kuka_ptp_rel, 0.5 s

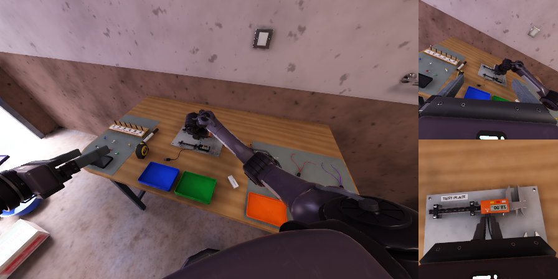R joints 47 13 -30 59 -43 -80 -80, 690 -208 27, 36 -29 -89, -63 -78 1, 11. L joints -2 56 28 142 -61 -5 -71, 458 178 325, 71 -61 -35, -52 -79 33, 110. Torso joints 736. Camera 129 -28 609, 65 -26 -72, -37 -93 0

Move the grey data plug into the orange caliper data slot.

R: PTP_REL {A1 0.83, A2 0.10, A3 -0.37, A4 -1.36, A5 0.38, A6 0.87, A7 -0.49}
R: GRIP(0.3)
L: PTP_REL {A1 0.05, A2 0.04, A3 -0.10, A4 -0.04, A5 0.05, A6 -0.03, A7 -0.01}
